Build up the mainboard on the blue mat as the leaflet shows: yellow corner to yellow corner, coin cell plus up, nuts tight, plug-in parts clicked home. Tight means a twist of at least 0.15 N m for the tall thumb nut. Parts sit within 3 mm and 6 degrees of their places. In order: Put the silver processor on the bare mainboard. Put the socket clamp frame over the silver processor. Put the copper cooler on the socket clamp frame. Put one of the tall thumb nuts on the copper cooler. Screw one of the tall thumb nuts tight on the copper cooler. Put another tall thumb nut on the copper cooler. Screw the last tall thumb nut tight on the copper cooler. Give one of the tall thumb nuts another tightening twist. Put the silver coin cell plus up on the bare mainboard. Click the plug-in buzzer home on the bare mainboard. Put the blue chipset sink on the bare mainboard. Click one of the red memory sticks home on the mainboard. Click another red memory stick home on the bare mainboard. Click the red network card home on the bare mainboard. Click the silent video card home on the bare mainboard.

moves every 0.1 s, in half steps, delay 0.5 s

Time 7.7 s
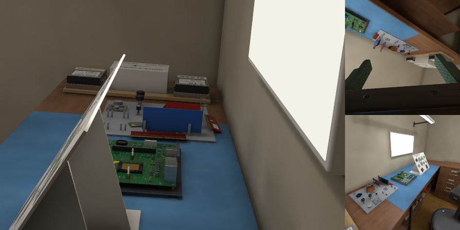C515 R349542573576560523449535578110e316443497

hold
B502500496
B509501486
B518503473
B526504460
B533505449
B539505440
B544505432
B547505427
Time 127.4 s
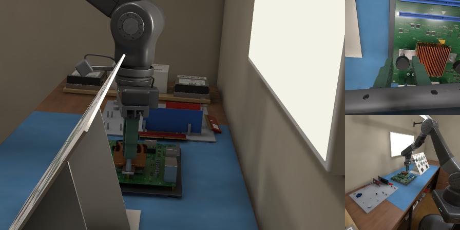C515 R483584495500600500466500594032e416469528

R497498501500392500500
R498498499502394501500
R498498499500394500500
R498500499500392500500
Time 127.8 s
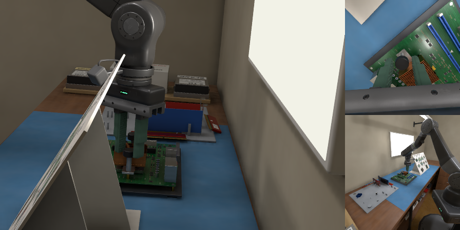C515 R482584495500600500408500540032e417469528

R497498501500392500500
R499498502500392500500
R497498501500392500500
R497498501500394500500
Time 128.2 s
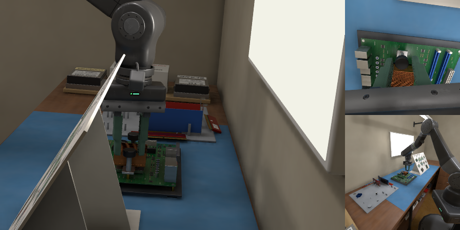C515 R483584495500600500408500462032e417469528

R498498499500394500500
R498498499500392500500
R498498499500392500500
R497498501500392500500
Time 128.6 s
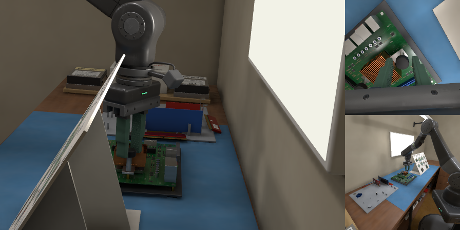C515 R483584495500600500465500406032e417469528

R497498501500400500477
R499498502500438500500
hold
hold
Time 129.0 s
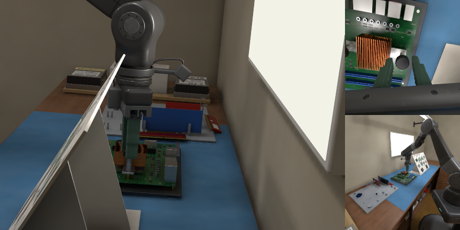C515 R483584495500600500544500410032e417469528

hold
hold
R496498501501506498500
R496498501501544498500
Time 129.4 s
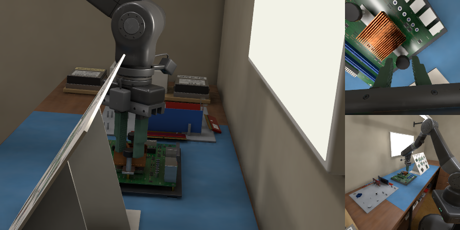C515 R483584495500600500580500440026e417469528

R496498501500586500500
R496498501499604502500
R496498501499608502500
R496498501500610500500
R496498501500610500500
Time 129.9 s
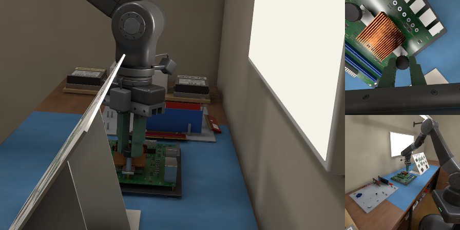C515 R483584495500600500576500436022e416469528

R496498501500608500500
R496498501500608500500
R496498501500610500500
R496498501500610500500
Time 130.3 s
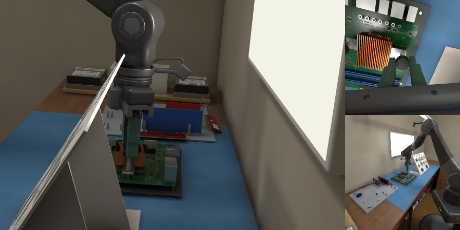C515 R483584495500600500510500401022e416469528

R496498501500608500500
R496498501502608501500
R496498501502610501500
R496498501500610500500
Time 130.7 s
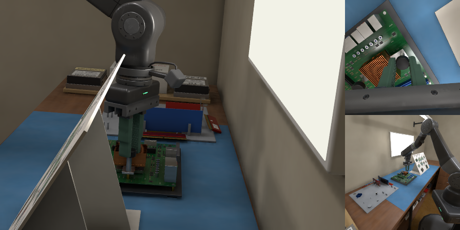C515 R483584495500600500435500424022e417469528

R497498501500610500500
R497498501500608500500
R497498501500608500500
R497498501500608500500
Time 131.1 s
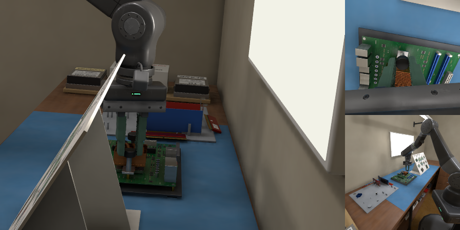C515 R483584495500600500400500495022e417470528

R497498501500608500500
R497498501500600500500
R497498501500562500500
R497498501500522500500
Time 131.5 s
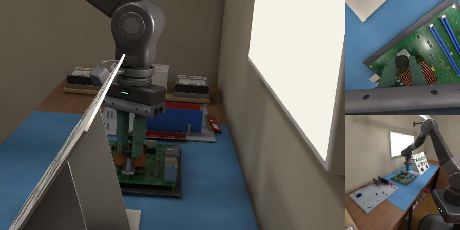C515 R483584495500600500428500569022e417469528

hold
hold
R497498501500500500510
hold
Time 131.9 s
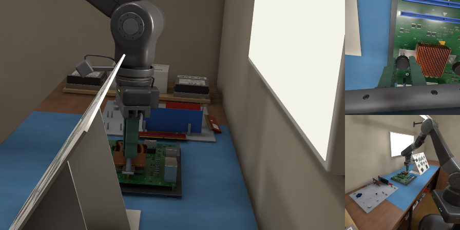C515 R483584495500600500495500600022e416469528

hold
hold
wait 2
R498498499500492500500
R497498501500454500500
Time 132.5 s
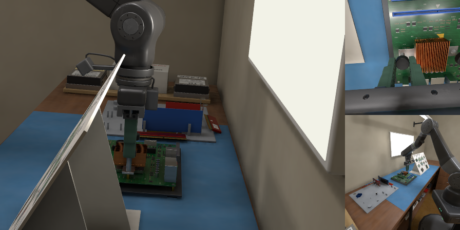C515 R483584495500600500499500600030e416469528

R497498501500414500500
R497498501500396500500
R498498499500394500500
R498498499500394500500
R497498501500392500500
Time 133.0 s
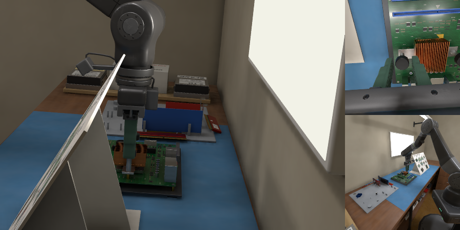C515 R483584495500600500492500600032e416469528

R497498501500392500500
R497498501500392500500
R498500499500394500500
R498500499500394500500
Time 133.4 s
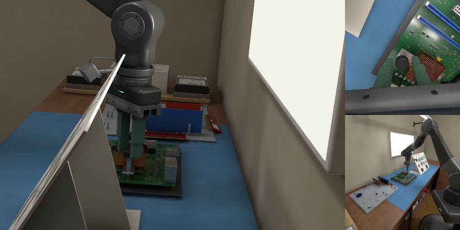C515 R483584495500600500425500566032e417469528

R497498501500392500500
R497498501500392500500
R497498501500392500500
R498498499500392500500
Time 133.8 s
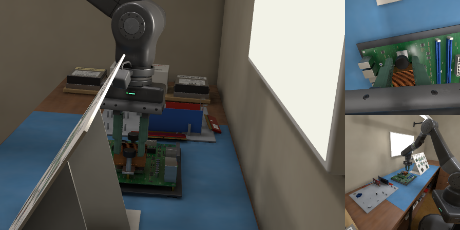C515 R483584495500600500400499490032e417470528

R498498499500394500500
R498498499500394500500
R497498501500392500500
R497498501500392500500
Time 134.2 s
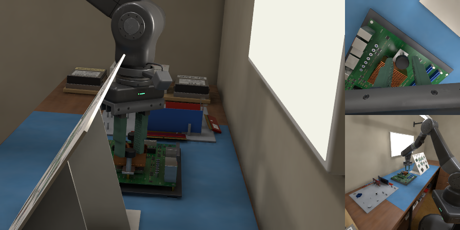C515 R482585495500600500438499421032e417469528

R499498502500394500500
R500498500500400500477
R498498499500438500500
R497498501498478499500
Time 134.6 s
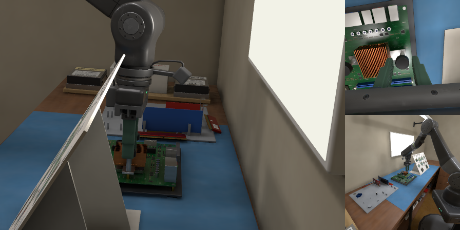C515 R483585495500600500514500401032e416469528

R497498501
R497498501500508500500
R497498501500546500500
R497498501500586500500
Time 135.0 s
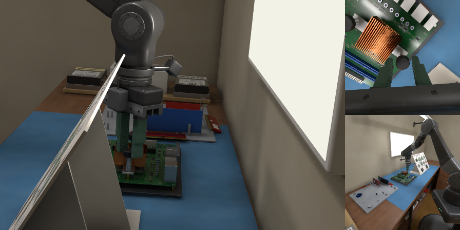C515 R483584495500600500578500437030e417469528

R497498501500604500500
R497498501500606500500
R497498501500608500500
R497498501500608500500
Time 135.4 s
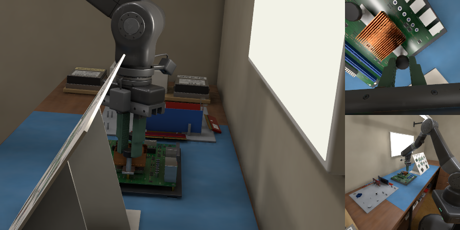C515 R483584495500600499576500435022e417469528

R497498501500608500500
R497498501500608500500
R497498501500606500500
R497498501500606500500
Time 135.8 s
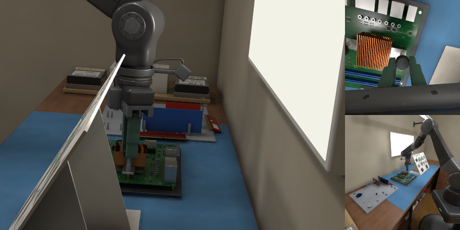C515 R483584495499600499510500400022e417470528

R497498501500608500500
R496498501500608500500
R496498501500608500500
R496498501500608500500
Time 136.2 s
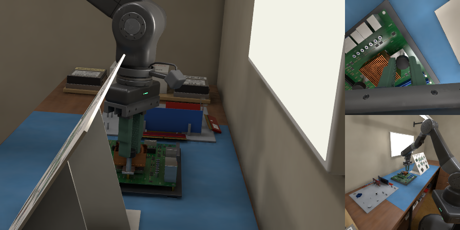C515 R483584495499600500434500425022e417470528

R496498501500608500500
R496498501500606500500
R496498501500606500500
R496498501500608500500
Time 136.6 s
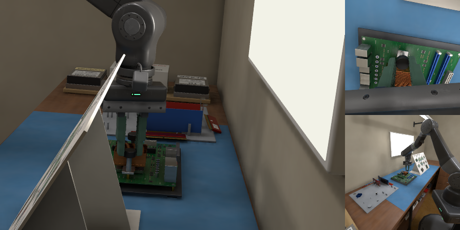C515 R483585495500600501400500496022e417470528

R496498501500608500500
R496498501500600500500
R496498501499562502500
R496498501499522502500
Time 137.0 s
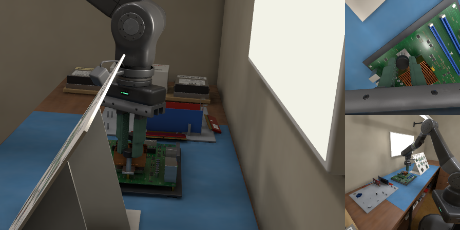C515 R483585495500600501428500569022e416469528

hold
R496498501500500500500
R496498501500500500510
hold
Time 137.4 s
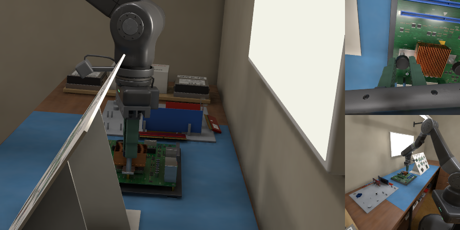C515 R483585495501600500494500600022e416469528

hold
hold
hold
hold
hold
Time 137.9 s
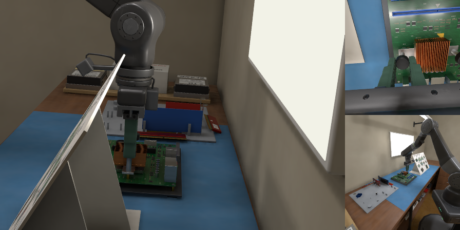C515 R483585495501600500499500600022e416469528

hold
R499498502500492500500
R499498502500454500500
R497498501500414500500
R498498499500396500500
R498498499500392500500
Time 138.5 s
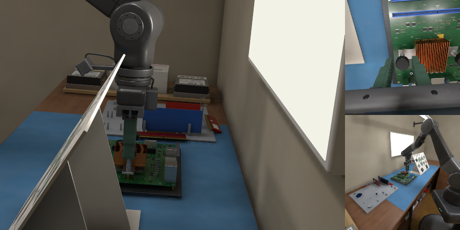C515 R482585495500600500499500600032e416469528

R497498501500392500500
R497498501500394500500
R497498501500394500500
R498498499500392500500
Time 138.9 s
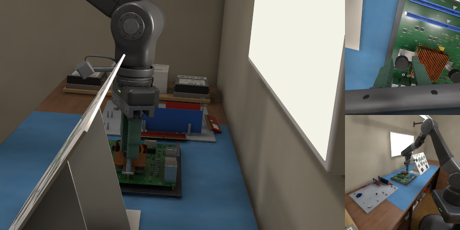C515 R483584495500600500448500585032e417469528

R498498499500392500500
R497498501500392500500
R497498501500392500500
R497498501500394500500
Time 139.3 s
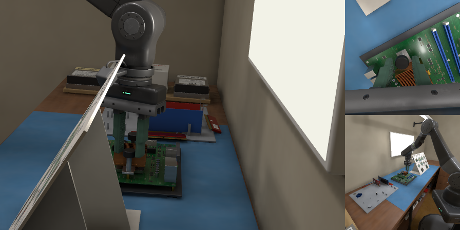C515 R483584495500600500402500521032e417470528

R498498499500394500500
R498498499500392500500
R498498499500392500500
R497498501500392500500
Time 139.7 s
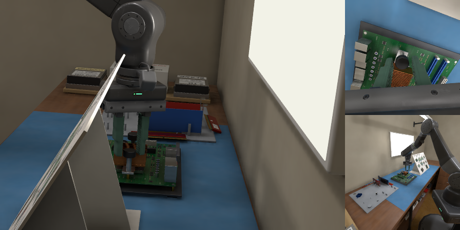C515 R483584495500600500418499443032e417469528

R497498501500394500500
R497498501500394500500
R498498499500392500500
R498498499500400500477
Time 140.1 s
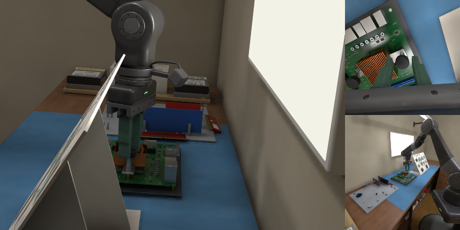C515 R483584495500600500484500401032e417469528

R499500502500438500500
R499500502498478499500
R497498501
R497496501500500500500
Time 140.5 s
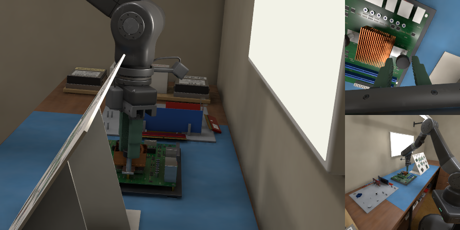C515 R482584495500600500561500421032e416469528

hold
R496496501500508500500
R496496501500546500500
R496496501500586500500
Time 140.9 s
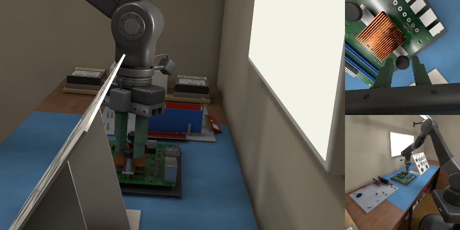C515 R483585495500600499580499440022e416469528

R496496501500604500500
R496496501500608500500
R496496501500610500500
R496496501500610500500
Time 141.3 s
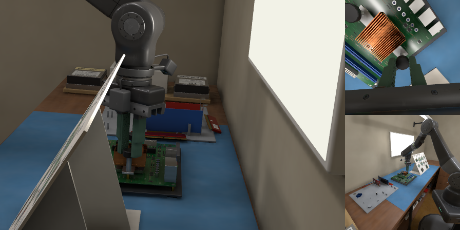C515 R483585495500600499571499430022e416469528

R496496501500610500500
R496496501500610500500
R496496501500610500500
R497498501500610500500
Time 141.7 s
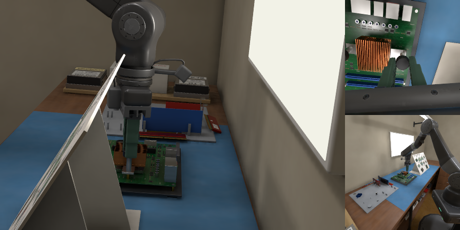C515 R483585495500600499500499400022e417469528

R498498499500610500500
R498500499500610500500
R496500499500608500500
R496500501500608500500
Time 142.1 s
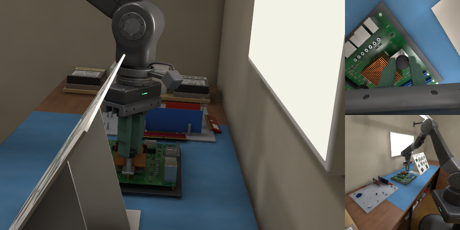C515 R482584495499600500428499431022e417469528

R497502501500610500500
R497502501500610500500
R497502501500608500500
R497502501500608500500
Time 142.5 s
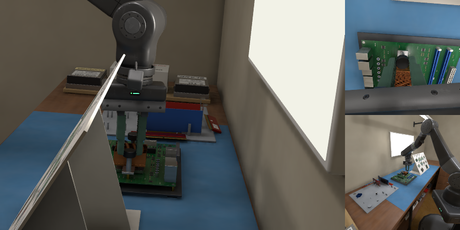C515 R483584495499600500400499505022e417470528

R497502501500608500500
R497502501500602500500
R497502501500564500500
R497502501500524500500
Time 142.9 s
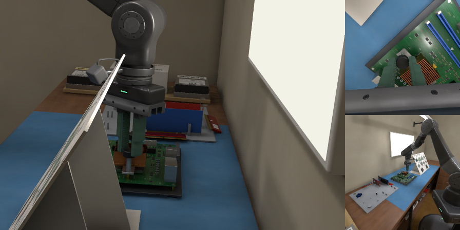C515 R483584495500600501435499576022e416469528

hold
hold
R497498501
hold
